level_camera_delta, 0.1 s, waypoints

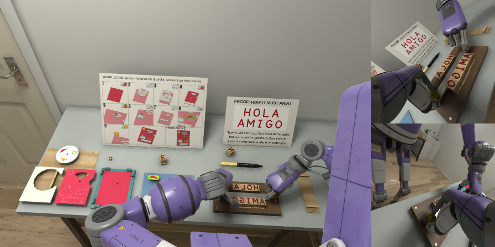R 359 853 435, 1 100 0, -89 1 -45, 9, tips 15 31 124, 15 66 125, 7 44 64, -10 42 57. L 166 854 443, -1 100 0, -50 -1 -86, 10, tips 15 -29 124, 15 -63 124, 7 -45 64, -10 -42 57. Base. Camera 894, 3 74 67, 100 -5 0

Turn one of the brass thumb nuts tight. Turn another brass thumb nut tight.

R500500502501579501491t502509497i501489497m500501499r500500500 L500500501500579499490t500485496i502513496m500500500r500500500 B500501500
